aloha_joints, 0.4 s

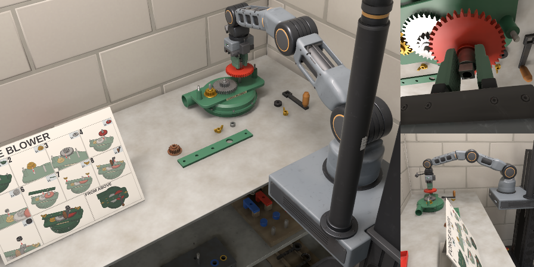R joints 5 62 44 0 74 -4, 683 -61 157, 0 -1 -100, -3 -100 1, 23. Torso joints 583. Base. Camera -552 787 1015, 69 -37 -62, -52 -85 -7
[0.095, 1.076, 0.775, -0.006, 1.293, -0.068, 0.24, 0.583, 0.000, 0.000, 0.000]

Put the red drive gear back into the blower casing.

[0.093, 1.095, 0.787, -0.006, 1.261, -0.066, 0.00, 0.583, 0.000, 0.000, 0.000]
